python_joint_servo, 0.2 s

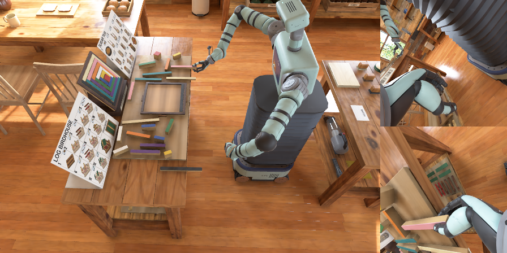R joints 75 72 -107 108 -1 -40 -56, 568 -291 822, 97 24 -1, 0 -3 -100, 14, tips 12 25 104, 18 51 105, 2 52 105. L joints 57 70 -108 94 -10 20 31, 349 290 644, 14 -4 -99, -1 100 -4, 39, tips 12 -13 104, 18 -65 106, 3 -65 106. Torso joints 220. Base. Camera 546 1141 2048, 2 -60 -80, -100 -3 -1
right.servo_j([1.312, 1.259, -1.871, 1.877, -0.015, -0.701, -0.986])
right.gripper.move(0.014)
right.move_thumb(0.012, 0.025, 0.104)
right.move_index(0.018, 0.051, 0.105)
right.move_middle(0.002, 0.052, 0.105)
left.servo_j([1.001, 1.230, -1.882, 1.649, -0.181, 0.352, 0.547])
left.gripper.move(0.039)
left.move_thumb(0.012, -0.013, 0.104)
left.move_index(0.018, -0.065, 0.106)
left.move_middle(0.003, -0.065, 0.106)
torso.move(0.220)
base.move(0.000, 0.000, 0.000)

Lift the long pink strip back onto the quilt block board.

right.servo_j([1.311, 1.260, -1.871, 1.877, -0.016, -0.701, -0.985])
right.gripper.move(0.000)
right.move_thumb(0.012, 0.030, 0.103)
right.move_index(0.018, 0.048, 0.104)
right.move_middle(0.002, 0.051, 0.105)
left.gripper.move(0.038)
left.move_thumb(0.012, -0.014, 0.104)
